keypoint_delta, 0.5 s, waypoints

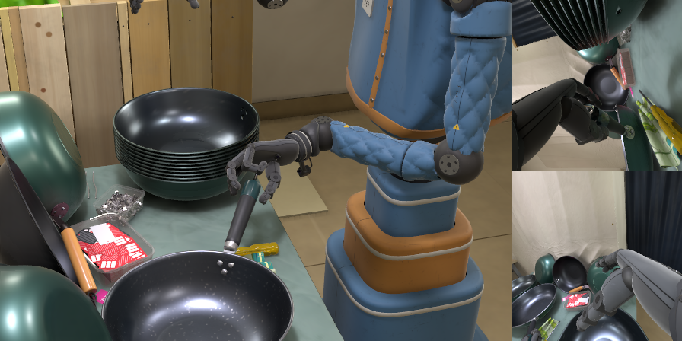R -177 590 1685, 15 64 -75, -94 -14 -30, 96, tips 17 -13 122, 29 106 123, 6 107 125, -18 107 121. L 0 873 1399, -25 35 -90, 94 32 -14, 41, tips 17 -18 124, 26 -76 125, 6 -76 125, -13 -40 67. Camera 1008, 1 51 86, 100 -1 0

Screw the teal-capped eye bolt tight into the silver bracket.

R500500500 L500500500474491504526509496t500492500i499511500m500510500r500500499
